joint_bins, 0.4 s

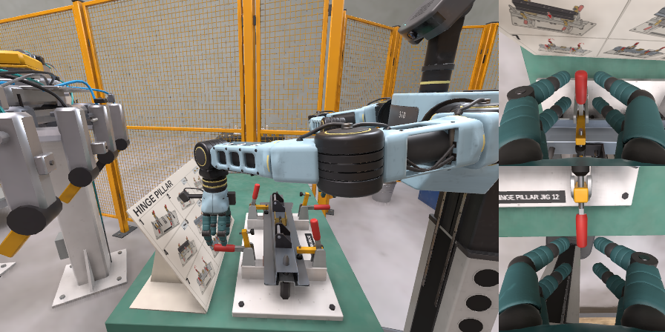R joints 78 33 -86 133 -99 95 0, 289 -55 166, 0 0 -100, 18 -98 0, 27, tips 19 -22 131, 19 22 131, -19 22 131, -19 -22 131. L joints 85 36 -92 68 -92 84 -48, 581 241 139, 0 0 -100, 18 -98 0, 26, tips 19 21 131, 19 -21 131, -19 -22 131, -19 22 131. Torso joints 746. Base. Camera 372 727 487, 23 -93 -29, -97 -24 -2

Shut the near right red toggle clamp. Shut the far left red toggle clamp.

113 129 109 120 100 114 123 63 128 128 128 128 128 128 128 128 128 128 128 128 119 125 126 122 125 118 126 61 128 128 128 128 128 128 128 128 128 128 128 128 128 128 128 128
